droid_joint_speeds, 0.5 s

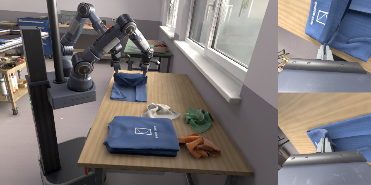R joints 8 41 12 91 -16 38 59, 564 -152 937, 22 31 -93, -71 -60 -36, 3. L joints -58 50 -15 102 -31 52 48, 386 -27 936, 22 31 -93, -31 -88 -36, 7. Torso joints 541. Base. Camera -296 -1278 1421, 54 74 -41, 82 -56 7

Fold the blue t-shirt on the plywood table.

[0.00, 0.00, 0.00, -0.01, 0.00, 0.00, 0.00, 1.00, 0.01, 0.00, 0.00, 0.00, 0.00, -0.01, -0.01, 0.94, 0.000, -0.118, -0.169, -0.004]
